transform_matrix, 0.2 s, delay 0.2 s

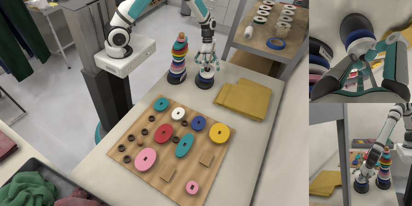R 463 342 97, 29 -33 -90, 60 -67 44, 111, tips 0 25 106, 26 -8 108, 49 66 148, -49 67 148, -26 -8 108. Base. Camera 719 -626 842, -37 54 -76, 83 56 0
matrix: 0.745 0.601 0.289 0.463 0.667 -0.669 -0.327 0.342 -0.004 0.437 -0.900 0.097; gripper: 0.111; thumb: 0.000 0.025 0.106; index: 0.026 -0.008 0.108; middle: 0.049 0.066 0.148; ring: -0.049 0.067 0.148; little: -0.026 -0.008 0.108
base: 0.000 0.000 0.000

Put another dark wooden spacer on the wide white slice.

matrix: 0.745 0.604 0.283 0.461 0.667 -0.671 -0.324 0.344 -0.005 0.430 -0.903 0.113; gripper: 0.126; thumb: 0.000 0.033 0.091; index: 0.025 -0.008 0.109; middle: 0.053 0.072 0.147; ring: -0.053 0.073 0.146; little: -0.025 -0.008 0.109
